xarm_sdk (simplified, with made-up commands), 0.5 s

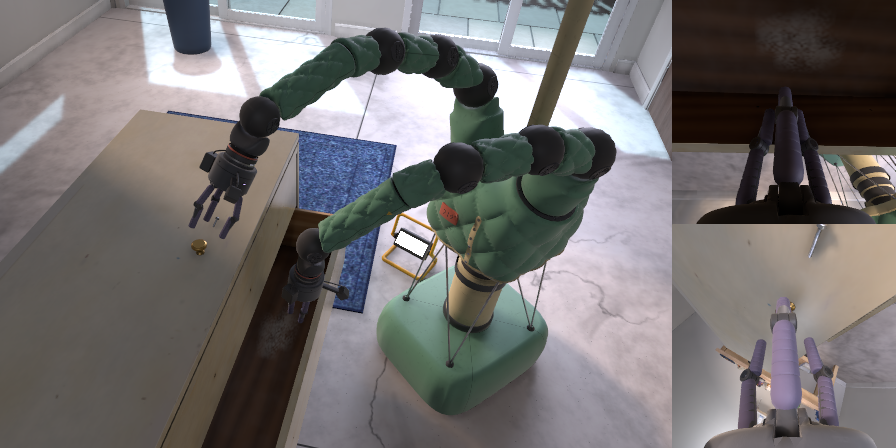R 843 -107 944, 55 5 -83, -83 -8 -56, 60. L 673 -36 621, 10 -9 -99, -26 -96 7, 27. Camera 1100 679 1692, -43 -59 -68, -83 56 5
right.set_servo_cartesian([843.1, -107.2, 944.0, -146.1, 0.1, -84.6])
right.set_gripper_position(500)
left.set_servo_cartesian([672.5, -35.9, 620.9, 176.2, -6.9, -14.9])
left.set_gripper_position(228)

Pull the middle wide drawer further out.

right.set_servo_cartesian([843.3, -107.8, 944.0, -146.2, 0.1, -84.6])
left.set_servo_cartesian([639.8, -4.5, 621.0, 176.2, -6.9, -14.9])
